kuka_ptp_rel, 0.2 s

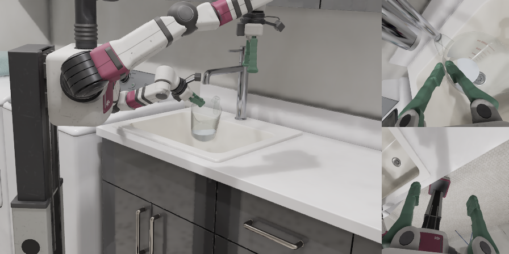R joints 118 8 2 -156 115 -161, 522 4 1281, 0 0 -100, 0 -100 0, 100. L joints -8 49 138 1 -90 -145, 398 468 1063, 65 52 -55, 35 -85 -38, 3. Torso joints 813. Camera 330 -1404 1487, 2 96 -27, 100 -1 3

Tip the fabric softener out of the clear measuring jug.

R: PTP_REL {A1 0.68, A2 0.06, A3 -1.50, A4 -0.07, A5 -0.77, A6 -0.43}
L: PTP_REL {A1 -2.85, A2 -0.75, A3 -1.05, A4 -7.35, A5 3.03, A6 -4.17}
L: GRIP(0.0)
